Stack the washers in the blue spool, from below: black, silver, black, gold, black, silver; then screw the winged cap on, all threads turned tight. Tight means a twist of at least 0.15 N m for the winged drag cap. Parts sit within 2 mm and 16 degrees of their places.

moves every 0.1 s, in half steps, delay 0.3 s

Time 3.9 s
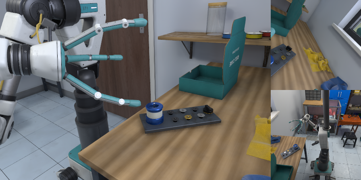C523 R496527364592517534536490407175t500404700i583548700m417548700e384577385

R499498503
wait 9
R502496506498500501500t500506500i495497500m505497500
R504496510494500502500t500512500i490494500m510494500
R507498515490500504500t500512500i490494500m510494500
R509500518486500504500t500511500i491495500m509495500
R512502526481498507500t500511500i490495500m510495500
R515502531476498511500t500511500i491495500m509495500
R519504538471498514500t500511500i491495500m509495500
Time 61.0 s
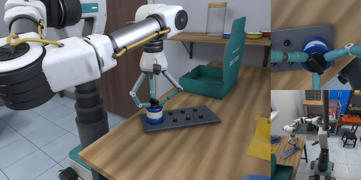C523 R512579399500600501417499556029t500480666i518511666m483511666e449522338

R498500501500646500500
R499500503501642502500
R499500503501630502500
R499500503500612500500e493514504
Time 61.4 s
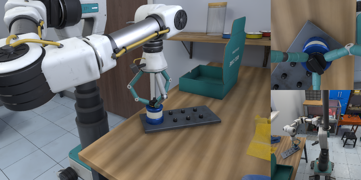C523 R512579399500600501484500599029t500480666i518511666m483511666e449522338

R499500503500576500500
Rt500509496i484494492m514492492
hold
hold
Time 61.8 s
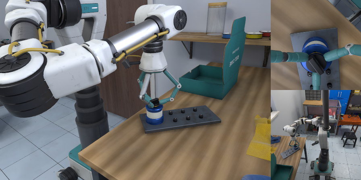C523 R511579399500600501554499584028t500480666i518511666m483511666e449526339

hold
hold
Rt500505498i491497497m508496497
Rt500499500i499500500m501500500
Ri501500500m499500500
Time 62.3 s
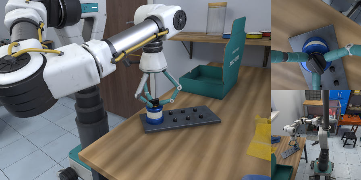C523 R511579399501600501563499578029t500479667i518511667m483511667e448526339

Rt500498500i501500500m499501500
Rt500498500i501501500m498501500
Rt500498500i502501500
hold
Ri501500500m499500500
R499498503500484500500t500499500m499500500
R499498503500454500500t500499501i500500501m498500501
R499496503500420500500
R501496502499390498500
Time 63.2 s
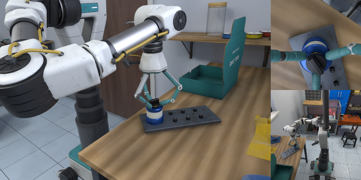C523 R511579399500600501562499578036t500476667i522512667m480512667e448526339

R501496502499372498500
R499496503499364498500
R499496503500360500500
R499496503500360500500
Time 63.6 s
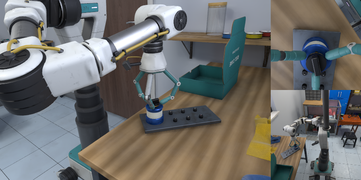C523 R512579399500600501521499598037t500475668i522513668m478512668e449525339

R499496503500360500500
R499496503499360498500
R499496503499360498500
R499496503499360498500
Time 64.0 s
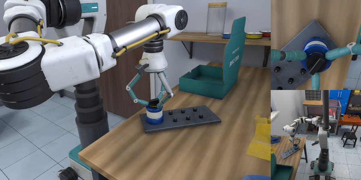C523 R511579399500600501445499583037t500475668i522513668m478512668e449521338

R499496503500360500500e501476494
R499496503500360500500
R499496503500360500500
R499496503500360500500
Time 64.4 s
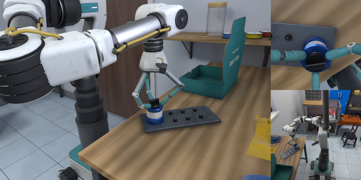C523 R511579399500600500402500518037t500475668i522513668m478512668e450518337

R499496503499360498500
R499496503499360498500
R499496503500360500500
R499496503500360500500
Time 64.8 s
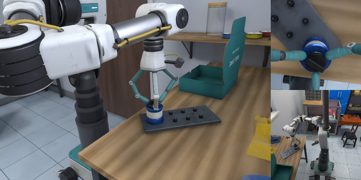C523 R511578399499600500418499442037t500475668i522513668m478512668e450515337

R501496502500360500500
R499496503500360500500
R498496501500360500500
R498496501500360500500e491482494
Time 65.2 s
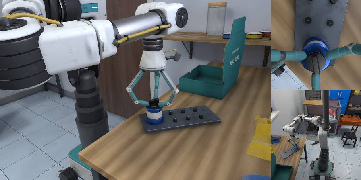C523 R511578399500600499485499401037t500475668i522513668m478512668e451512336

R499496503500360500500
R501496502500360500500
R499496503500360500500
R499496503500360500500
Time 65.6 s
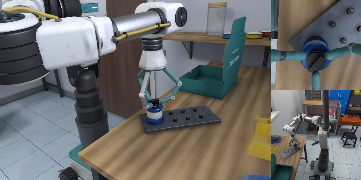C523 R511578399500600499561499420037t500475668i522513668m478512668e450510336

R499496503500366500500
R499496503500380500500
R501498502500408500500
R499498503500446500500
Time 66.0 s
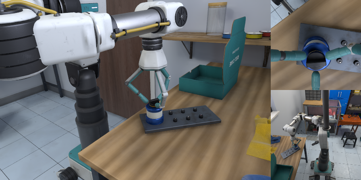C523 R511577399501600500599499488037t500475668i522513668m478512668e450508335

R499498503
R499498503500492500500
hold
hold
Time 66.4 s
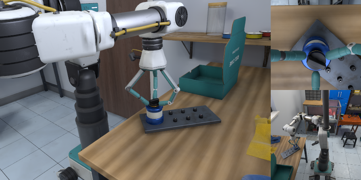C523 R511577399500600500593500536037t500475668i522513668m478512668e450507335

hold
Rt500503500i498499500m503499500
Rt500505500i496497500m505498500
Rt500505500i496497500m505497500
Rt500505500i496497500m504497500
Rt500502498i497499498m502498498
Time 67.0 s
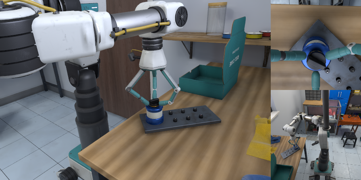C523 R511577399500600500592500538036t500476668i521512668m479512668e450507335

Rt500507495i492495495m508495495
Rt500511493i487492492m513492492
hold
R499498503500506500500
R499498503500532500500t500511494i486492493m514492493
R499498503500564500500t500512494e497498499
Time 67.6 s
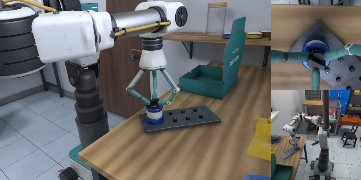C523 R511577399500600500592499538028t500480667i518510667m483510667e450507335

R499498503498598501500t500510495i487493494m512493494
R499498503498620501500t500508496i489495495m510494495
R499498503499632503500
R499498503501638502500t500509495i488494494m511493494
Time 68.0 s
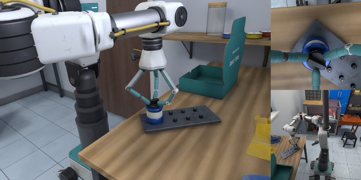C523 R511577399501600501597499524028t500480667i519510667m483510667e450507335

R501498502500640500500t500510494i486493493m513493493
R501498502500640500500t500512494i485492492m514492492
R501498502500640500500
R501498502501640502500
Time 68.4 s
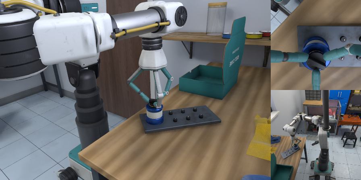C523 R511577399500600500589500455028t500480667i519510667m483510667e450508335

R501498502501640502500e499508503
R501498502501642502500
R501498502500642500500
R501498502500642500500
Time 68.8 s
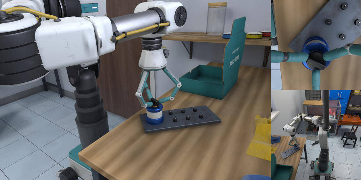C523 R511577399501600499530499404028t500480667i519510667m483510667e450510336

R501498502501640502500
R500498500501640502500
R500498500501640502500
R500498500500640500500
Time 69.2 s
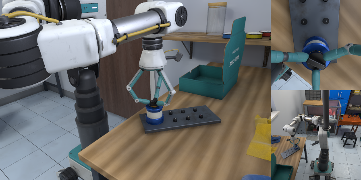C523 R511577399500600499451499413028t500480667i518510667m483510667e450512336

R500498500500640500500
R500498500500640500500
R500498500500640500500e491512501
R500498500500642500500
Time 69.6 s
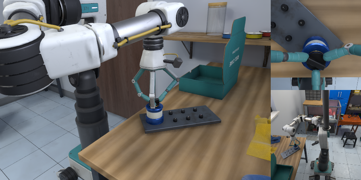C523 R511577399499600500403499474028t500480667i518510667m482510667e450515337

R498498501500642500500
R498498501500640500500
R498498501500640500500
R498498501500640500500
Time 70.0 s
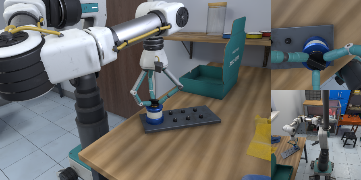C523 R512577399499600500414499551028t500481666i518511667m482511667e450518337

R499498503500640500500
R499498503500638500500e497516502
R499498503500628500500
R499498503498610501500
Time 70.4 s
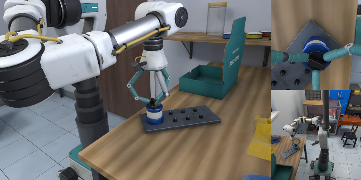C523 R512578399500600501477499597028t500481666i518511667m482511667e449521338

R499498503498574501500
hold
hold
hold
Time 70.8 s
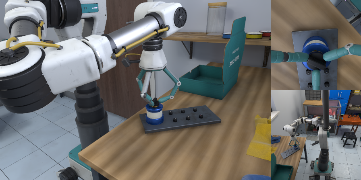C523 R511578399501600501549499587028t500481667i518511667m483511667e449524338

hold
hold
Rt500506497i492496496m508496496
Rt500501500i499500500m501500500
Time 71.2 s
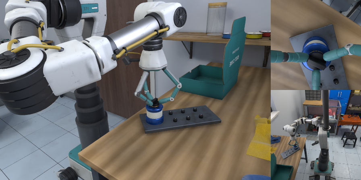C523 R511578399501600500563499578028t500480667i519511667m483511667e449525339

Rt500499500i501500500m499500500
Rt500498500i501501500m498501500
R499498503500500500500t500498499i502501500m498501500
R499498503t500498499i503502500m497502500
Rt500498500i502501500
hold
R499498503500484500500t500498501
R499498503500454500500
R499498503500418500500i500500501
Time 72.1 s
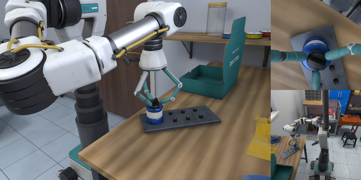C523 R511577399501600501563499578036t500477666i522512667m479513667e449525339

R501498502500390500500m499500500
R501498502499372498500
R499498503499364498500
R499498503499362498500
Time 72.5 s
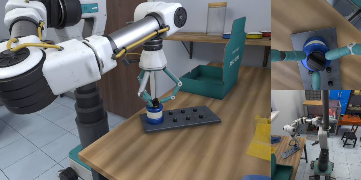C523 R511578399500600501545499589037t500475667i522512667m479513667e449524338

R499498503500360500500
R499498503500360500500e498476494
R499498503500360500500
R499498503499360498500
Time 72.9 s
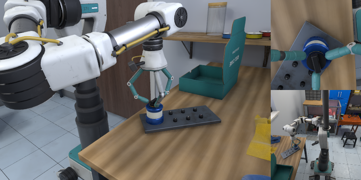C523 R511578399500600501472499596038t500475667i522512668m478513667e449521338

R499498503499360498500
R499498503499360498500
R499498503500360500500
R499498503500362500500
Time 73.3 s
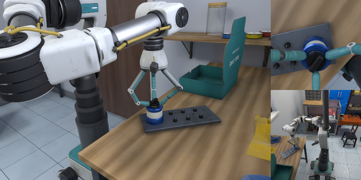C523 R511578399499600501412499547038t500475667i522512668m478513667e450517337

R499498503500362500500
R499498503500360500500
R499496503500360500500
R499498503500360500500e494480494
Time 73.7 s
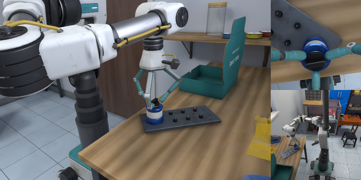C523 R511578399499600500405499469038t500475667i522512668m478513667e450515337

R499498503502360499500
R499498503502360499500
R499498503499360498500
R501498502499360498500
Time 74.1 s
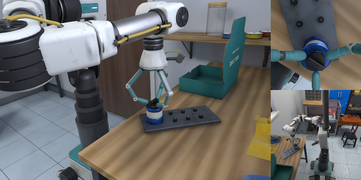C523 R511578399499600499455499410038t500475667i522512668m478513667e451512336

R501498502499360498500
R499498503500360500500
R498498501500360500500
R499498503500360500500
